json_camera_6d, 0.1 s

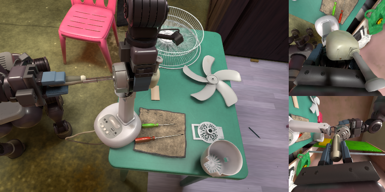R -213 -33 481, 97 -12 23, 8 -71 -70, 25. L -19 -54 489, -12 69 72, 26 72 -64, 74. Camera 1447, 10 -51 -86
{"right": {"position": [-0.213, -0.033, 0.481], "rotation": [-0.250, -0.689, 0.680, 0.075, -0.714, -0.696], "gripper": 0.025}, "left": {"position": [-0.019, -0.054, 0.489], "rotation": [0.957, -0.113, 0.267, 0.264, 0.717, -0.645], "gripper": 0.074}}

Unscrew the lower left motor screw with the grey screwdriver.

{"right": {"position": [-0.214, -0.032, 0.483], "rotation": [-0.185, -0.950, 0.251, 0.186, -0.284, -0.940], "gripper": 0.000}, "left": {"position": [-0.020, -0.054, 0.487], "rotation": [0.953, -0.103, 0.284, 0.269, 0.719, -0.641], "gripper": 0.065}}
